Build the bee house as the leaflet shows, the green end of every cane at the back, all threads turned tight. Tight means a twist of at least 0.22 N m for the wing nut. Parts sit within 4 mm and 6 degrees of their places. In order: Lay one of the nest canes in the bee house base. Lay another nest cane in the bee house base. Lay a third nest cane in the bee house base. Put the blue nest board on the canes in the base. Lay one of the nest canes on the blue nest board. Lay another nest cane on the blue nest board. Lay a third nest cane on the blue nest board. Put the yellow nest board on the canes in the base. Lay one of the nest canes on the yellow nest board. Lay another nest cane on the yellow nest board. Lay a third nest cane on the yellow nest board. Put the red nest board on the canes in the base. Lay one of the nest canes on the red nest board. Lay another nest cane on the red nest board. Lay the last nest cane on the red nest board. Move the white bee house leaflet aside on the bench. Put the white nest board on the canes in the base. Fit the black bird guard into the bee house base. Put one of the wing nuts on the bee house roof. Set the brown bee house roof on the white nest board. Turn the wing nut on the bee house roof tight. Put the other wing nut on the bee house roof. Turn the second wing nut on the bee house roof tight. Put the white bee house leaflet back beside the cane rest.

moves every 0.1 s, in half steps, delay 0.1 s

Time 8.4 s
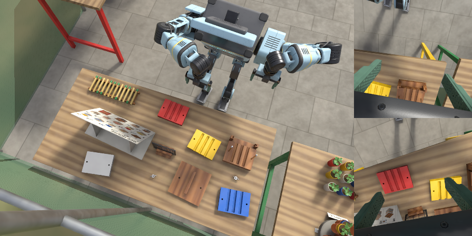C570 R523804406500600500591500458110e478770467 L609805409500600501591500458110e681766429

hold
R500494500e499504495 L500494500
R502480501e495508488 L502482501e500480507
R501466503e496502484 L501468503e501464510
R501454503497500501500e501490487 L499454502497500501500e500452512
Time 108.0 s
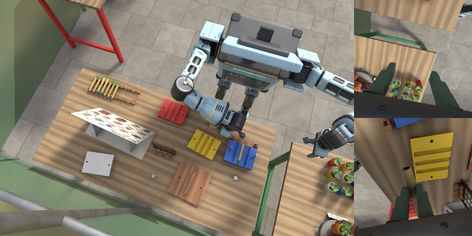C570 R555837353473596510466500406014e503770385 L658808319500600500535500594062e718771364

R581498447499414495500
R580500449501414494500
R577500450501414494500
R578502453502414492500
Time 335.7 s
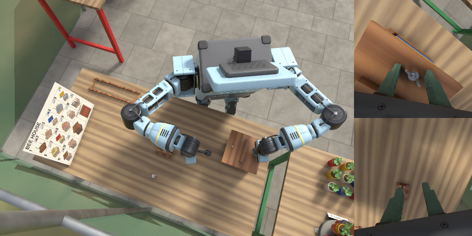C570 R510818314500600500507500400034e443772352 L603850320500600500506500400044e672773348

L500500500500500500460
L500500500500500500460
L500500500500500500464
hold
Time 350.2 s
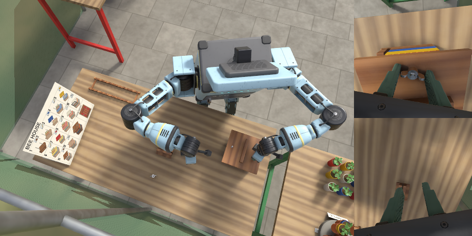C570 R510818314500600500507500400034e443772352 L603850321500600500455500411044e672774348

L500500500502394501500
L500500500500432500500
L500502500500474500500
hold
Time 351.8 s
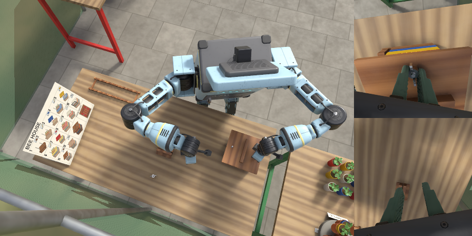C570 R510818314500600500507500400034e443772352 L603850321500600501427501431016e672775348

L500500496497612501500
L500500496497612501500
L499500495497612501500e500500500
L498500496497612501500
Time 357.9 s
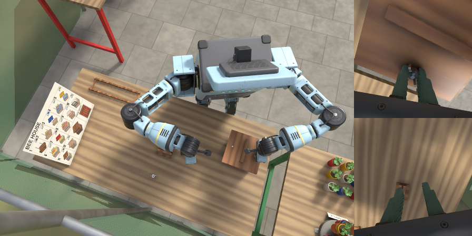C570 R510818314500600500507500400034e443771353 L603850321500600500530500595016e673778349

L501498498497546501500
hold
hold
L501498498500502500517
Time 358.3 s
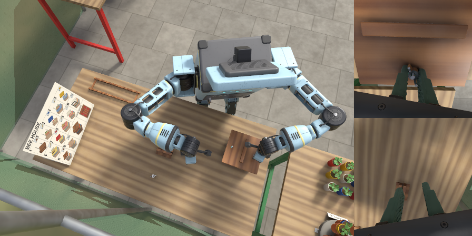C570 R510818314500600500507500400034e443771353 L603850321500600500554500584017e673777349

hold
hold
hold
hold
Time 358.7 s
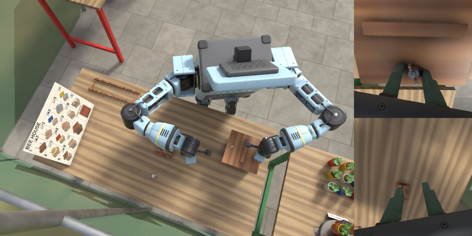C570 R510818314500600500507500400034e443771353 L603849320500600501554500584034e673777349

L499492502
L499480502
R496504500 L504460500
R490510497 L512440503500498500500
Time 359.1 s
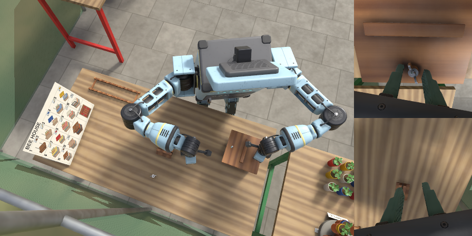C570 R510818314500600500507500400034e443771353 L603847321500600500554500584034e673776349

R471528490 L534436506500490500500
R445552483500498500500 L562446508500482500500
R431566479 L581458512500478500500e562484556
R430568478500498500500 L585462512500478500500e558488559
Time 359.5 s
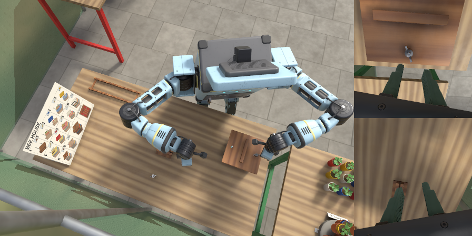C570 R501827311500600500508500400034e437777357 L613834322500600500546500589034e684770359

R430568478 L584466511500478500500e555490561
R428568477498498499500 L584466511500478500500
R428568477498496499500 L585464512500478500500
R429570480 L585464512501478498500
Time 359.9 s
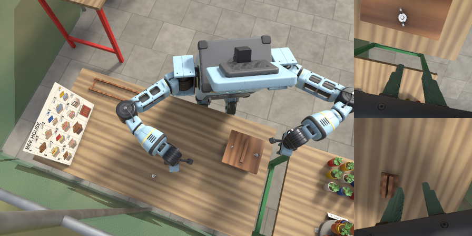C570 R487840307501600500509500400034e433783363 L630827324499600499532501595034e693769369

R430568478500498500500e490516517 L584462511501476498500
R428568477500498500500e493514512 L584462511500476500500
R428568477500498500500e496516507 L585462509500478500500
R430572478 L584466511503478499500
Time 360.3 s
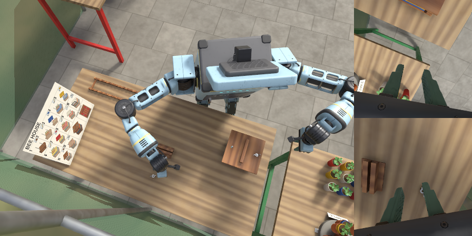C570 R469857301501600500511500401034e430788367 L651817327499600499513501599034e703771386

R433562476499498502500 L577464510500480500500
R439558481499496502500 L573470510500480500500
R453546485 L558474508501484498500
R467532490 L538482506501490498500
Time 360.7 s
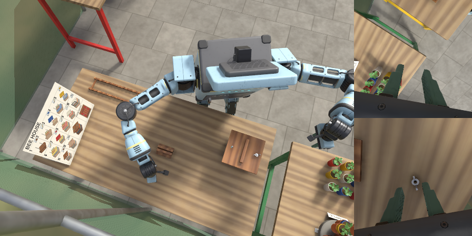C570 R456870297501600501513501401034e431791366 L666811329499600500499500600034e706772394

R481516494499500502500 L520492502
L507498500500498500500
R500500500
hold
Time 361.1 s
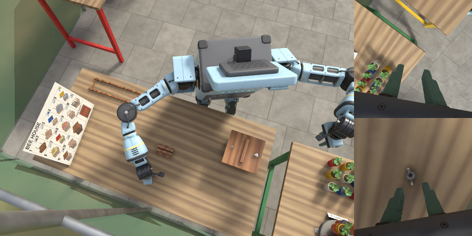C570 R452874295500600500513500401034e431793365 L671808330499600500494500600034e707773396

L500500500
R504506500
R511514502
R516528504500502500500
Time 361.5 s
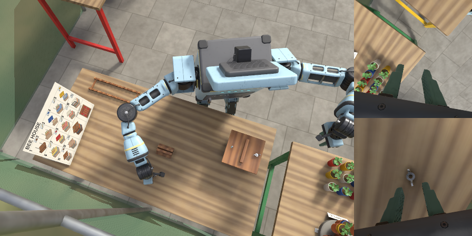C570 R452875296500600500513500401034e431793365 L671808330500600500494500600034e707773396

R518542505
R514542503500502500500
R506532501
R502520501
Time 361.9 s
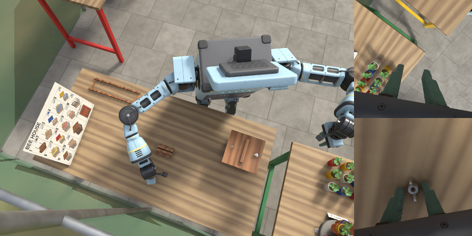C570 R455883296500600500512500401034e433796363 L671808330500600500494500600034e707773396

hold
hold
R498500499500500500466
hold
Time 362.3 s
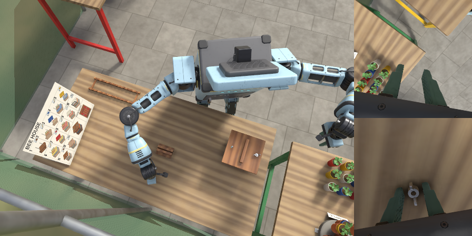C570 R455885297500600500512500401029e433797363 L671808330500600500494500600034e707773396

hold
hold
hold
R502490501
R503474499
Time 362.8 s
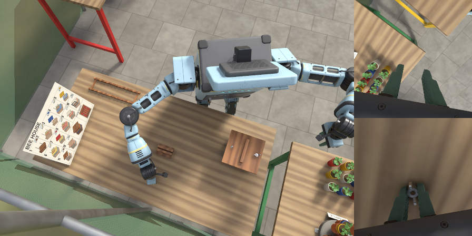C570 R455885296500600500512500401017e433797363 L671808330500600500494500600034e707773396

R514458503500492500500
R535446511500478500500
R561444519500460500500e495474504
R585452525501446498500e501478494
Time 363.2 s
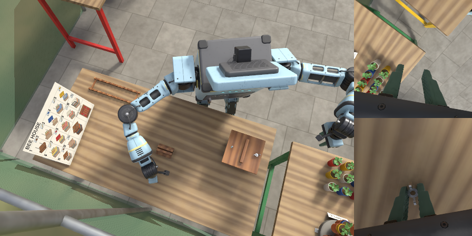C570 R459876298500600500519500402017e432794365 L671808330500600500494500600034e707773396

R597460528501438498500e509486484
R600466530502436501500e512490479
R599464529500436500500e518488473
R599466532503436499500e523490467
